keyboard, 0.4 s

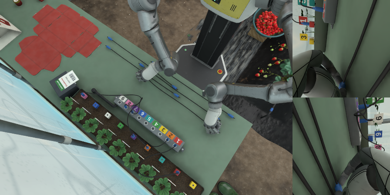R -68 989 489, -54 71 45, -64 0 -76, 6, tips 16 31 123, 19 58 125, 7 47 80, -11 43 71. L 345 991 152, 55 71 -44, 62 0 78, 0, tips 18 -41 122, 18 -65 124, 7 -47 76, -11 -43 68. Base. Camera 1817, -3 95 32, 100 3 0

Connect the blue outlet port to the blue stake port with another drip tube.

R> d3 r26 s2 x6 thumb 0 4 -1 index 0 -2 -2 middle 0 0 -3 ring 0 0 -3 L> a3 r26 w3 thumb -1 3 2 index -1 -4 3 middle 0 0 -5 ring 0 -1 -4
